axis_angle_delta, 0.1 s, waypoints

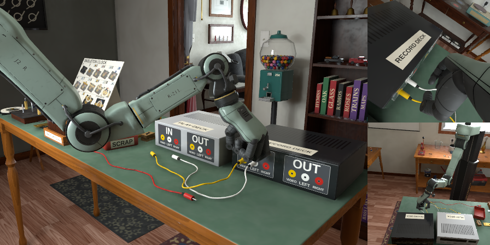R 698 178 74, -9 29 -95, 79 -56 -24, 9, tips 22 36 128, 23 76 131, 8 52 89, -13 48 80. Base. Camera 566 -685 405, -4 97 -26, 100 4 -1

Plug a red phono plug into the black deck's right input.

position: -2.4 -1.7 0.4; rotation: -0.37 -0.20 0.91 13.3; gripper: 1.0; thumb: 0.0 0.0 0.1; index: 0.0 -0.1 0.0; middle: 0.0 0.0 0.1; ring: 0.0 0.0 0.0
base: 0.0 0.0 -0.1
